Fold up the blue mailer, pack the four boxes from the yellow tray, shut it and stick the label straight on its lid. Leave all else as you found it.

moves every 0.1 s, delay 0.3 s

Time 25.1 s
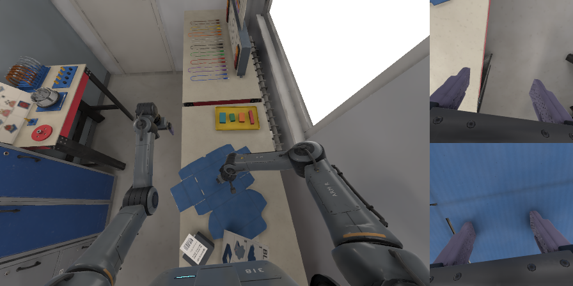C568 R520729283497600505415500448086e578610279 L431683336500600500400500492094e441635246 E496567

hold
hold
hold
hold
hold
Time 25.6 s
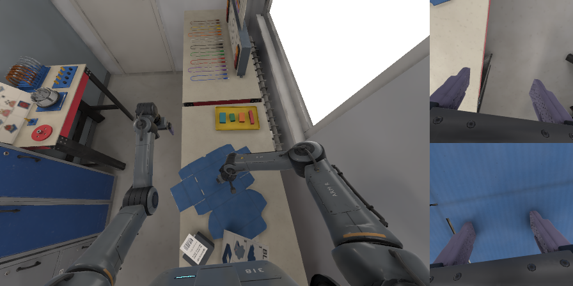C568 R520729283497600505414500448086e578610279 L431683336500600500400500492094e441635246 E496567

hold
hold
hold
hold
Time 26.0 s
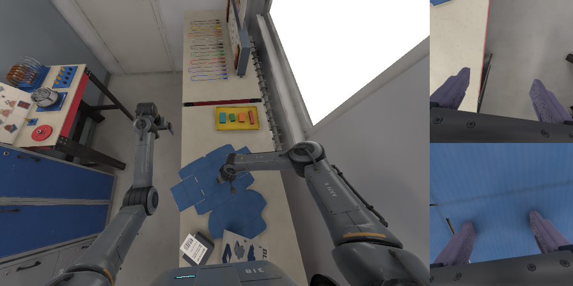C567 R513731284497600505414500448086e571612280 L424684338500600500400500492094e433636248 E496567

hold
hold
hold
hold
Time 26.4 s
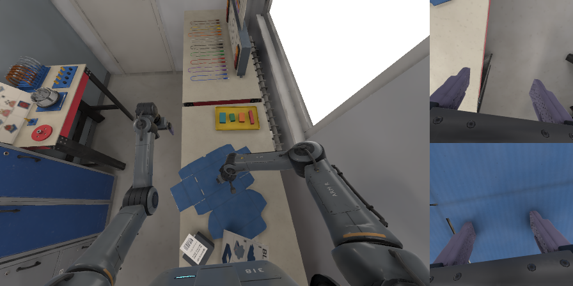C568 R520729283497600505414500448086e578610279 L431683336500600500400500492094e441635246 E496567

hold
hold
hold
hold
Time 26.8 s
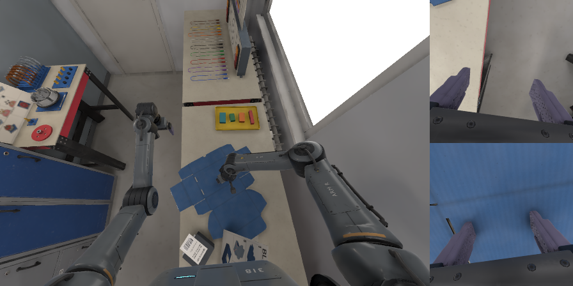C568 R520729283497600505414500448086e578610279 L431683336500600500400500492094e441635246 E496567

hold
hold
hold
hold
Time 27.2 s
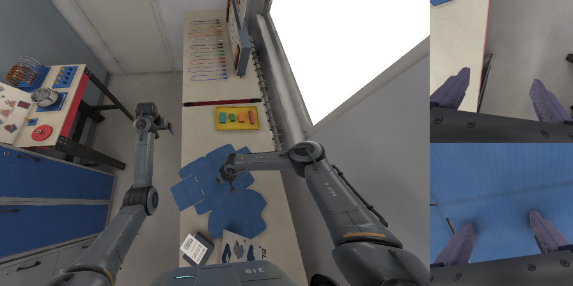C568 R520729283497600505414500448086e578610279 L431683336500600500400500492094e441635246 E496567

hold
hold
hold
hold
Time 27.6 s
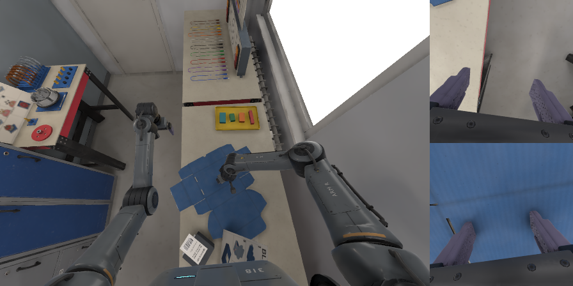C568 R520729283497600505414500448086e578610279 L431683336500600500400500492094e441635246 E496567

hold
hold
hold
hold
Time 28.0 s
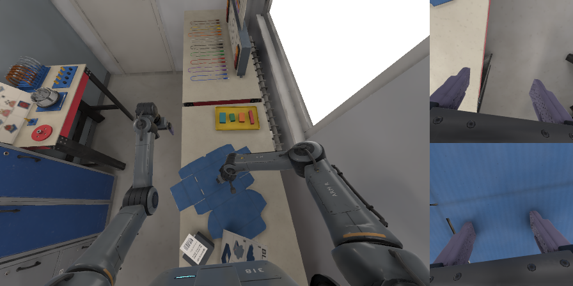C568 R520729283497600505414500448086e578610279 L431683336500600500400500492094e441635246 E496567

hold
hold
hold
hold
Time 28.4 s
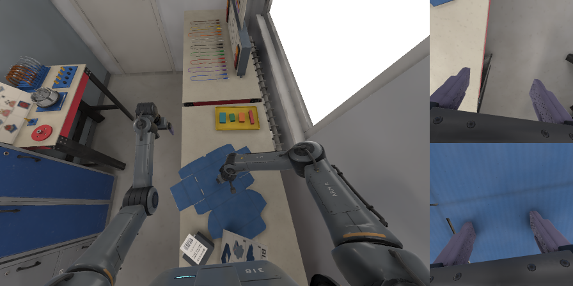C568 R520729283497600505414500448086e578610279 L431683336500600500400500492094e441635246 E496567

hold
hold
hold
hold
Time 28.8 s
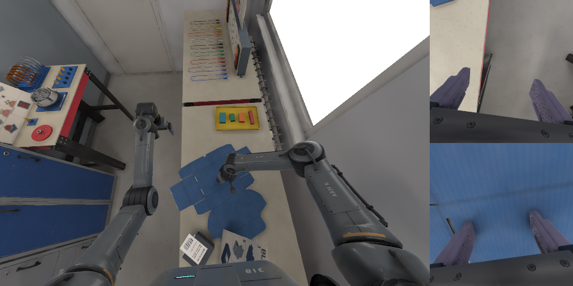C568 R520729283497600505415500448086e578610279 L431683336500600500400500492094e441635246 E496567

hold
hold
hold
hold
hold
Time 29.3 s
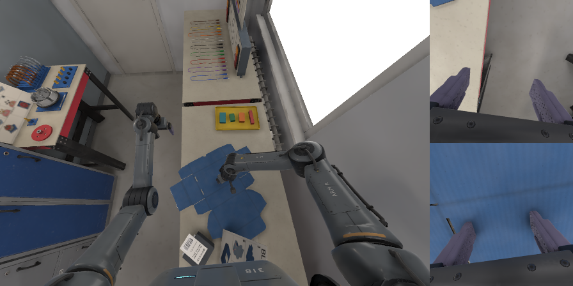C568 R520729283497600505414500448086e578610279 L431683336500600500400500492094e441635246 E496567

hold
hold
hold
hold
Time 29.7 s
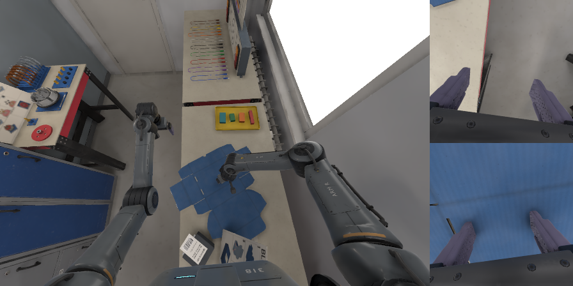C568 R520729283497600505414500448086e578610279 L431683336500600500400500492094e441635246 E496567

hold
hold
hold
hold
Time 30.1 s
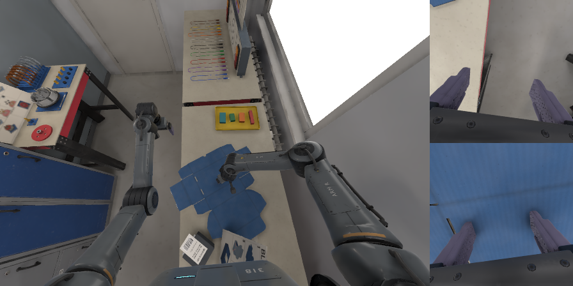C568 R520729283497600505414500448086e578610279 L431683336500600500400500492094e441635246 E496567

hold
hold
hold
hold
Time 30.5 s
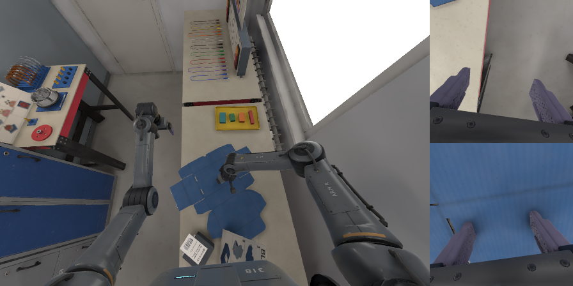C568 R520729283497600505414500448086e578610279 L431683336500600500400500492094e441635246 E496567

hold
hold
hold
hold
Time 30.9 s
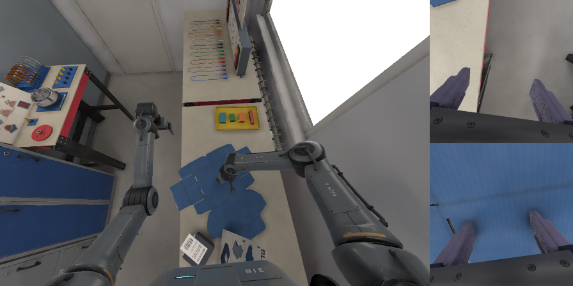C568 R520729283497600505414500448086e579610279 L431683336500600500400500492094e441635246 E496567

hold
hold
hold
hold
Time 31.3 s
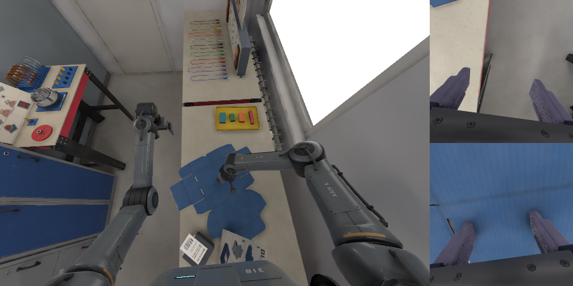C567 R513731284497600505414500448086e571612280 L424684338500600500400500492094e433636248 E496567

hold
hold
hold
hold
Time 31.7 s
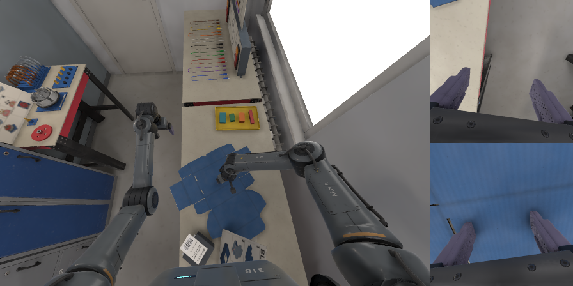C568 R520729283497600505414500448086e578610279 L431683336500600500400500492094e441635246 E496567

hold
hold
hold
hold
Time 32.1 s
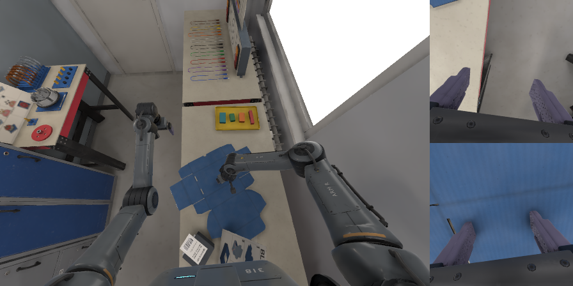C568 R520729283497600505414500448086e578610279 L431683336500600500400500492094e441635246 E496567

hold
hold
hold
hold
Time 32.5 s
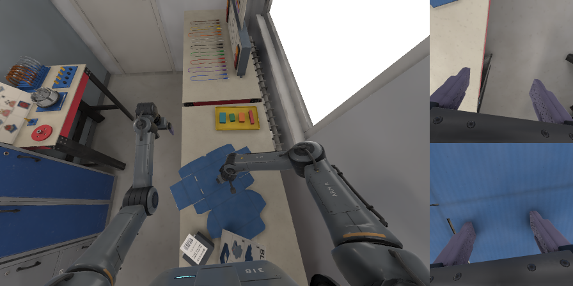C568 R520729283497600505414500448086e578610279 L431683336500600500400500492094e441635246 E496567

hold
hold
hold
hold
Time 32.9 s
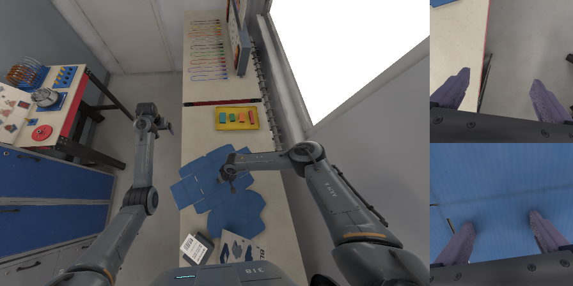C568 R520729283497600505414500448086e578610279 L431683336500600500400500492094e441635246 E496567

hold
hold
hold
hold
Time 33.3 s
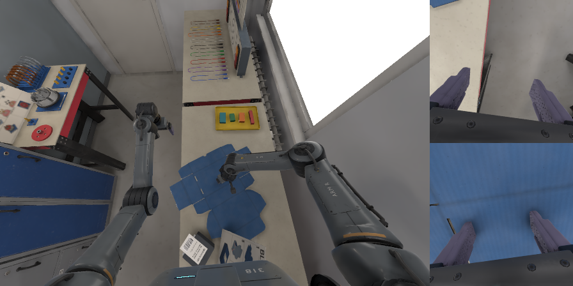C568 R520729283497600505414500448086e578610279 L431683336500600500400500492094e441635246 E496567

hold
hold
hold
hold
hold
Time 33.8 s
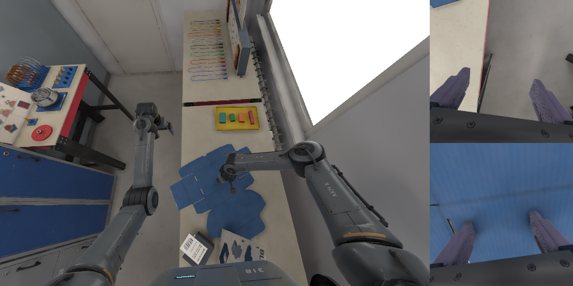C568 R520729283497600505414500448086e578610279 L431683336500600500400500492094e441635246 E496567

hold
hold
hold
hold
hold
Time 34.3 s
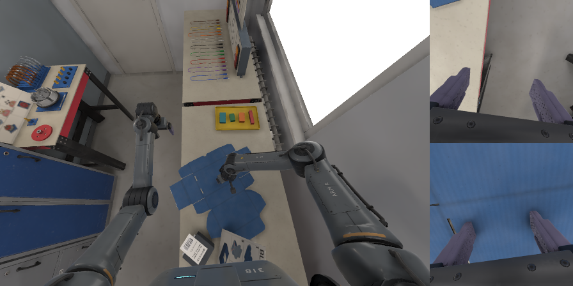C568 R520729283497600505414500448086e578610279 L431683336500600500400500492094e441635246 E496567

hold
hold
hold
hold
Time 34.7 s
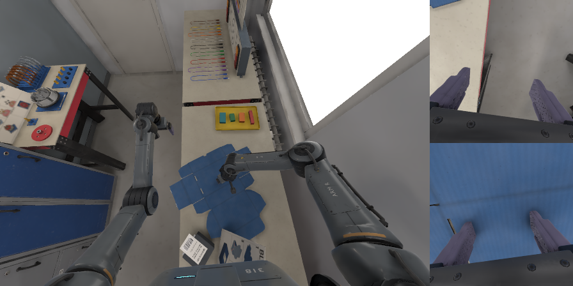C568 R520729283497600505414500448086e578610279 L431683336500600500400500492094e441635246 E496567

hold
hold
hold
hold
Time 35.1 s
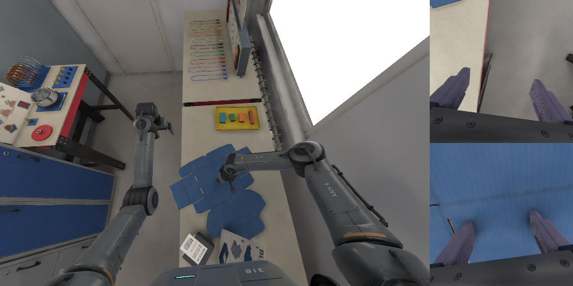C568 R520729283497600505414500448086e578610279 L431683336500600500400500492094e441635246 E496567

hold
hold
hold
hold
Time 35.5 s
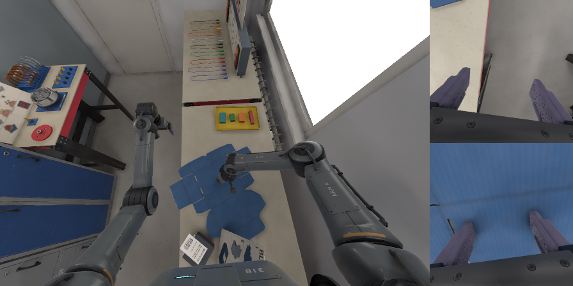C568 R520729283497600505414500448086e578610279 L431683336500600500400500492094e441635246 E496567

hold
hold
hold
hold
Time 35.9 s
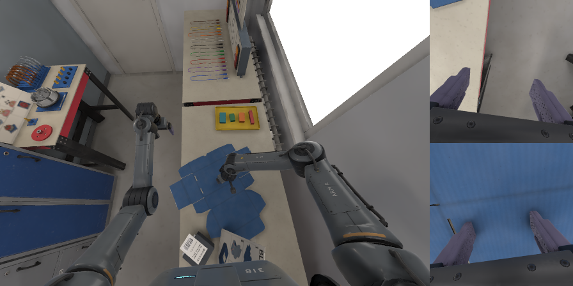C568 R520729283497600505414500448086e578610279 L431683336500600500400500492094e441635246 E496567

hold
hold
hold
hold
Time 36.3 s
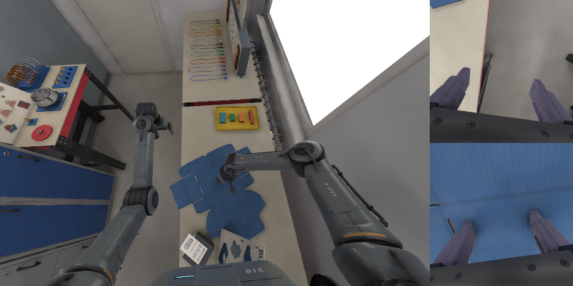C568 R520729283497600505414500448086e578610279 L431683336500600500400500492094e441635246 E496567

hold
hold
hold
hold
hold
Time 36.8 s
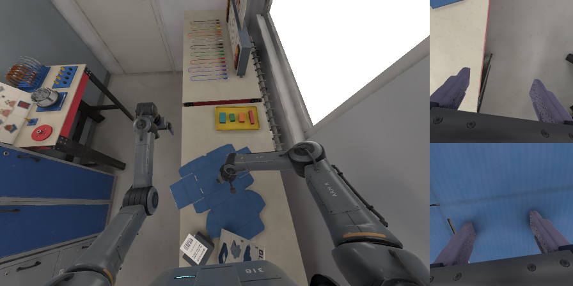C568 R520729283497600505414500448086e578610279 L431683336500600500400500492094e441635246 E496567

hold
hold
hold
hold
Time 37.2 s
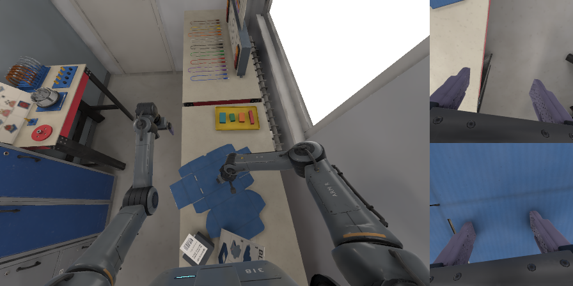C568 R520729283497600505414500448086e578610279 L431683336500600500400500492094e441635246 E496567

hold
hold
hold
hold
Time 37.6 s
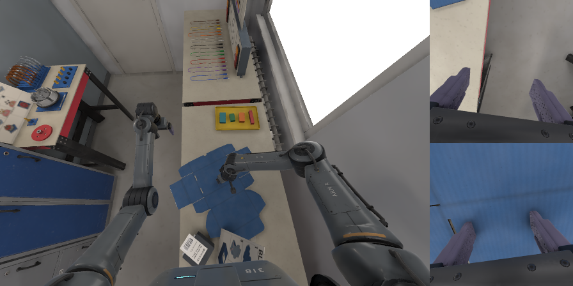C568 R520729283497600505414500448086e578610279 L431683336500600500400500492094e441635246 E496567

hold
hold
hold
hold
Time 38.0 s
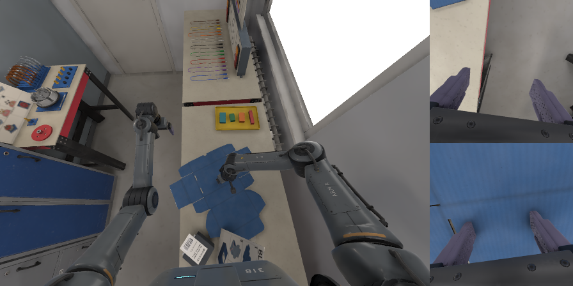C567 R513731284497600505414500448086e571612280 L424684338500600500400500492094e433636248 E496567

hold
hold
hold
hold
hold
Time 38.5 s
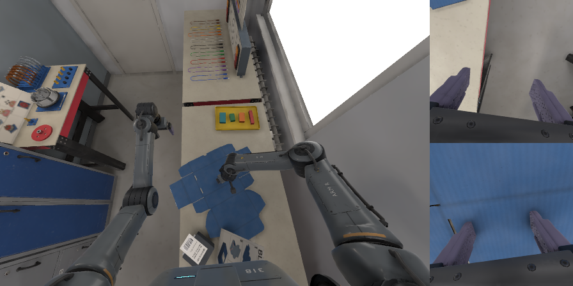C568 R520729283497600505414500448086e578610279 L431683336500600500400500492094e441635246 E496567

hold
hold
hold
hold
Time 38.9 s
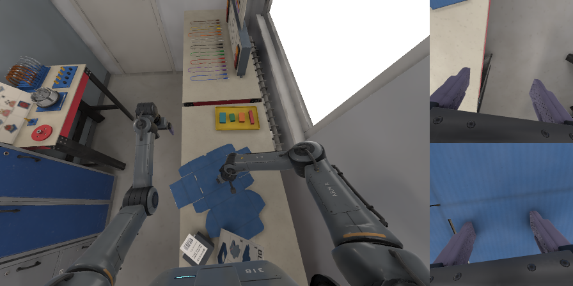C568 R520729283497600505414500448086e578610279 L431683336500600500400500492094e441635246 E496567

hold
hold
hold
hold
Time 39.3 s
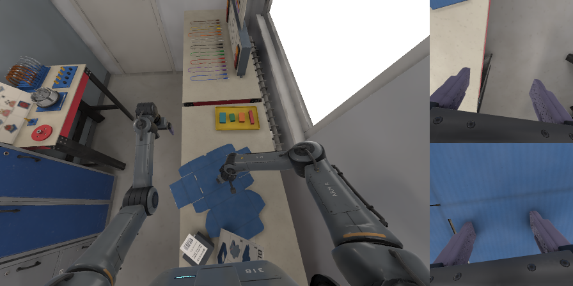C568 R520729283497600505414500448086e578610279 L431683336500600500400500492094e441635246 E496567

hold
hold
hold
hold
hold
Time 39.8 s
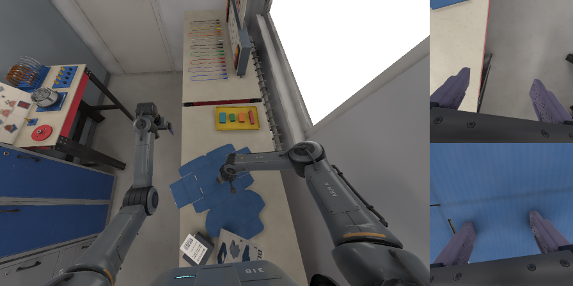C568 R520729283497600505414500448086e578610279 L431683336500600500400500492094e441635246 E496567

hold
hold
hold
hold
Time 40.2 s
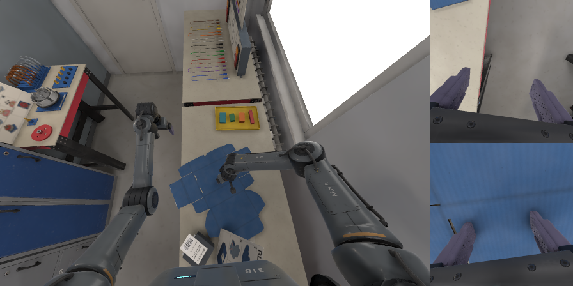C568 R520729283497600505414500448086e578610279 L431683336500600500400500492094e441635246 E496567

hold
hold
hold
hold
hold
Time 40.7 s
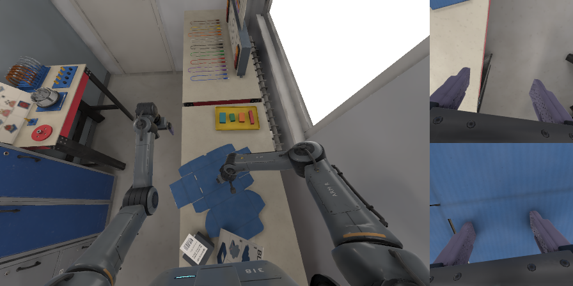C568 R520729283497600505414500448086e578610279 L431683336500600500400500492094e441635246 E496567

hold
hold
hold
hold
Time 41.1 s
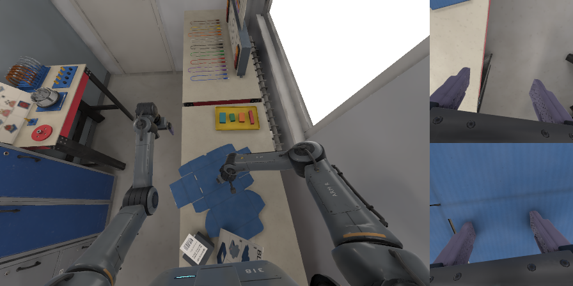C568 R520729283497600505414500448086e578610279 L431683336500600500400500492094e441635246 E496567

hold
hold
hold
hold
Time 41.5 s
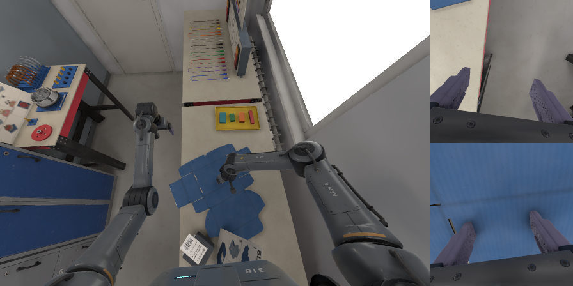C568 R520729283497600505414500448086e578610279 L431683336500600500400500492094e441635246 E496567

hold
hold
hold
hold
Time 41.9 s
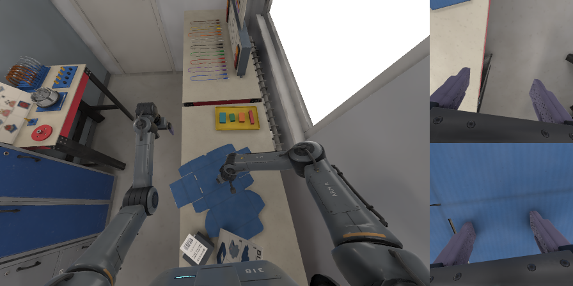C568 R520729283497600505414500448086e578610279 L431683336500600500400500492094e441635246 E496567

hold
hold
hold
hold
hold
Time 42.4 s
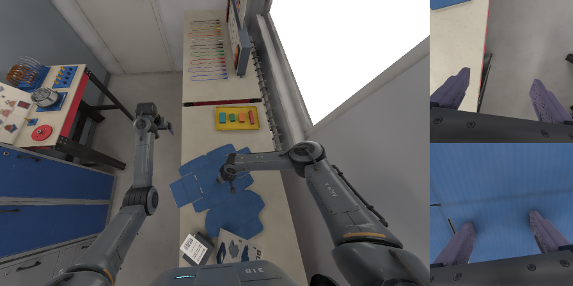C568 R520729283497600505414500448086e578610279 L431683336500600500400500492094e441635246 E496567

hold
R500501500500500500500
hold
R499500500
hold
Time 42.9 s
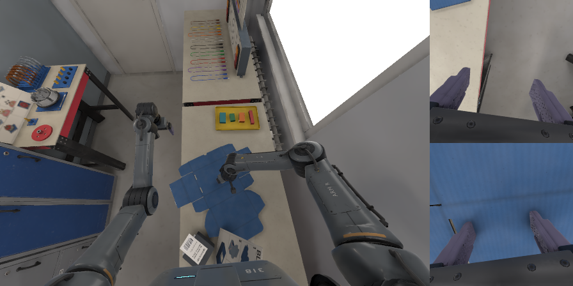C568 R520729283497600505414500448086e578610279 L431683336500600500400500492094e441635246 E496567

hold
hold
hold
hold
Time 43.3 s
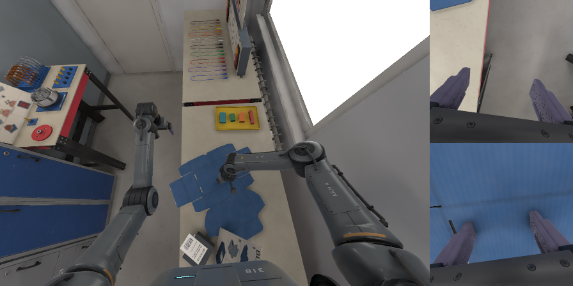C568 R520729283497600505414500449086e578610279 L431683336500600500400500492094e441635246 E496567

hold
hold
hold
hold
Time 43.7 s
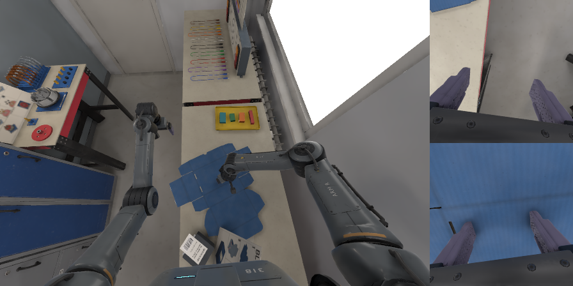C568 R520729283497600505414500449086e578610279 L431683336500600500400500492094e441635246 E496567

hold
hold
hold
hold
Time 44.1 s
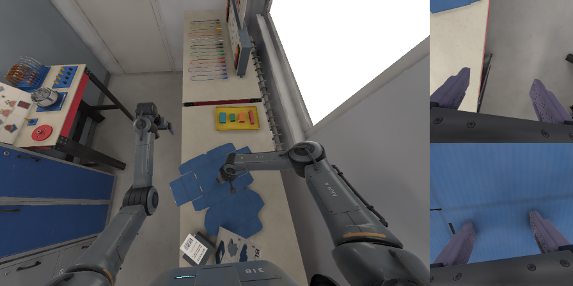C568 R520729283497600505414500449086e578610279 L431683336500600500400500492094e441635246 E496567

hold
hold
hold
hold
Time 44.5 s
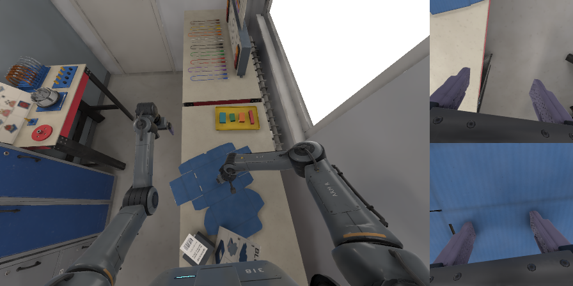C568 R520729283497600505414500448086e578610279 L431683336500600500400500492094e441635246 E496567

hold
hold
hold
hold
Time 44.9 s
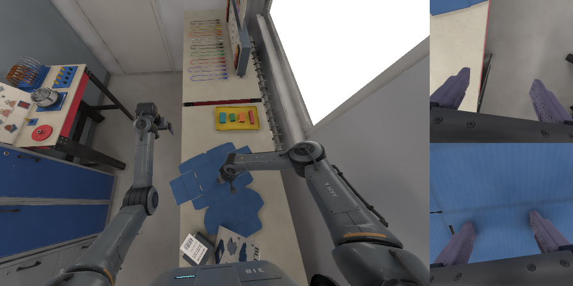C568 R520729283497600505414500449086e578610279 L431683336500600500400500492094e441635246 E496567

hold
hold
hold
hold
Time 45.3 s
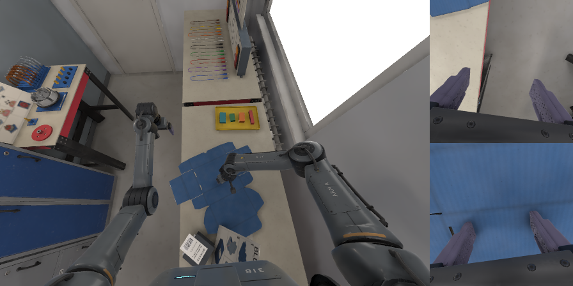C568 R520729283497600505414500449086e578610279 L431683336500600500400500492094e441635246 E496567

hold
hold
hold
hold
